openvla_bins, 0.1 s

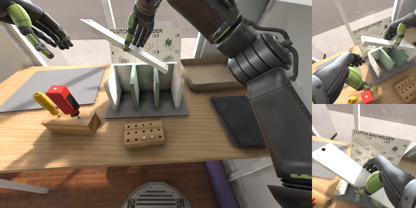R -99 -218 425, -47 69 54, 3 -60 80, 60, tips 16 3 125, 20 78 126, 4 77 125, -13 77 122, -27 88 110. L -275 -159 324, 39 68 63, 0 68 -73, 70, tips 15 -4 125, 21 -89 126, 4 -89 125, -12 -90 122, -28 -92 108. Base. Head 0 47. Camera 454, 0 -68 -74

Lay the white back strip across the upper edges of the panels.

136 141 131 135 139 111 120 128 128 128 128 128 128 128 128 128 128 128 128 128 128 128 119 143 128 132 119 141 185 128 128 128 128 128 128 128 128 128 128 128 128 128 128 128 128 128 128 128 128
